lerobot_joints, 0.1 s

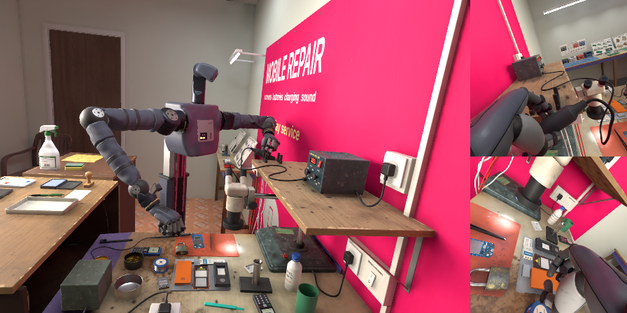R joints 42 96 -91 110 53 4 20, 380 -432 108, 16 7 -99, 91 38 17, 0, tips 17 37 106, 19 57 108, 6 43 74, -10 40 66, -22 39 60. L joints 89 70 -90 135 67 -28 51, 438 89 379, 7 -54 -84, -79 48 -38, 25, tips 16 -26 124, 23 -66 125, 6 -66 125, -10 -43 56, -22 -41 51. Torso joints 761. Base. Camera 1062 -1046 630, -56 80 -21, 80 59 9
{"right_j1.pos": 41.9, "right_j2.pos": 96.0, "right_j3.pos": -90.9, "right_j4.pos": 110.1, "right_j5.pos": 53.3, "right_j6.pos": 4.1, "right_j7.pos": 19.7, "right_grip.pos": 0, "right_thumb_x.pos": 17.4, "right_thumb_y.pos": 36.7, "right_thumb_z.pos": 106.4, "right_index_x.pos": 18.8, "right_index_y.pos": 57.2, "right_index_z.pos": 107.8, "right_middle_x.pos": 6.4, "right_middle_y.pos": 43.3, "right_middle_z.pos": 74.1, "right_ring_x.pos": -9.5, "right_ring_y.pos": 40.4, "right_ring_z.pos": 66.1, "right_little_x.pos": -21.7, "right_little_y.pos": 39.2, "right_little_z.pos": 59.5, "left_j1.pos": 88.7, "left_j2.pos": 69.9, "left_j3.pos": -89.7, "left_j4.pos": 135.0, "left_j5.pos": 66.8, "left_j6.pos": -27.9, "left_j7.pos": 51.1, "left_grip.pos": 26, "left_thumb_x.pos": 15.6, "left_thumb_y.pos": -26.3, "left_thumb_z.pos": 124.1, "left_index_x.pos": 23.2, "left_index_y.pos": -65.7, "left_index_z.pos": 125.2, "left_middle_x.pos": 5.6, "left_middle_y.pos": -66.1, "left_middle_z.pos": 124.9, "left_ring_x.pos": -10.3, "left_ring_y.pos": -43.1, "left_ring_z.pos": 56.2, "left_little_x.pos": -21.9, "left_little_y.pos": -41.3, "left_little_z.pos": 50.8, "t1.pos": 761.3, "forward.pos": 0.0, "left.pos": 0.0, "turn_left.pos": 0.0}

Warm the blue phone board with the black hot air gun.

{"right_j1.pos": 41.8, "right_j2.pos": 96.0, "right_j3.pos": -90.8, "right_j4.pos": 110.1, "right_j5.pos": 53.1, "right_j6.pos": 4.2, "right_j7.pos": 19.9, "right_grip.pos": 0, "right_thumb_x.pos": 17.5, "right_thumb_y.pos": 36.5, "right_thumb_z.pos": 106.3, "right_index_x.pos": 18.8, "right_index_y.pos": 56.3, "right_index_z.pos": 107.7, "right_middle_x.pos": 6.4, "right_middle_y.pos": 43.3, "right_middle_z.pos": 74.3, "right_ring_x.pos": -9.5, "right_ring_y.pos": 40.4, "right_ring_z.pos": 66.2, "right_little_x.pos": -21.5, "right_little_y.pos": 39.2, "right_little_z.pos": 59.6, "left_j1.pos": 97.7, "left_j2.pos": 64.0, "left_j3.pos": -90.1, "left_j4.pos": 131.2, "left_j5.pos": 71.2, "left_j6.pos": -35.2, "left_j7.pos": 45.7, "left_grip.pos": 10, "left_thumb_x.pos": 19.7, "left_thumb_y.pos": -66.3, "left_thumb_z.pos": 106.1, "left_index_x.pos": 21.1, "left_index_y.pos": -46.2, "left_index_z.pos": 118.0, "left_middle_x.pos": 5.3, "left_middle_y.pos": -49.1, "left_middle_z.pos": 117.8, "left_ring_x.pos": -10.6, "left_ring_y.pos": -42.6, "left_ring_z.pos": 55.8, "left_little_x.pos": -21.3, "left_little_y.pos": -40.9, "left_little_z.pos": 51.6, "t1.pos": 761.2, "forward.pos": 0.0, "left.pos": 0.0, "turn_left.pos": 0.0}
